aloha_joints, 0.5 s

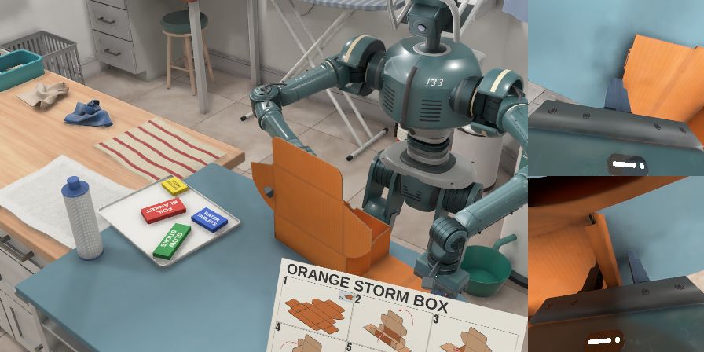R joints 80 28 -88 88 -103 92 -111, 497 -127 21, 2 -11 -99, -15 -98 11, 40. L joints 96 45 -113 73 -80 73 -162, 549 325 22, 1 -1 -100, -14 -99 1, 0. Torso joints 476. Base. Camera 1574 719 1086, -63 -55 -55, -64 77 -4
[1.678, 0.785, -1.976, 1.282, -1.394, 1.269, -2.829, 0.00, 1.391, 0.485, -1.532, 1.537, -1.799, 1.605, -1.941, 0.37, 0.476, 0.000, 0.000, 0.000]

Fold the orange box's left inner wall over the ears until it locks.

[1.652, 0.832, -1.812, 1.216, -1.109, 1.347, -2.980, 0.11, 1.370, 0.477, -1.554, 1.522, -1.823, 1.585, -1.942, 0.37, 0.475, 0.000, 0.000, 0.000]
